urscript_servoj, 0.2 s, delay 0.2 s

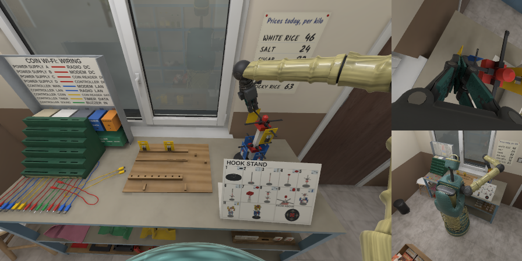R joints 120 37 58 92 -89 -93 126, 832 -303 367, 10 -45 -89, -98 -20 -1, 1. Torso joints 657. Base. Camera 135 1 772, 78 1 -63, 1 -100 0
servoj([2.0976, 0.6507, 1.0116, 1.6041, -1.5507, -1.6244, 2.1964])
rq_move(252)
set_torso([0.657])
set_base([0.000, 0.000, 0.0000])

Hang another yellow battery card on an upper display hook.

servoj([2.1126, 0.7002, 1.0133, 1.6930, -1.5590, -1.6393, 2.2378])
rq_move(255)
set_base([0.000, 0.000, 0.0003])
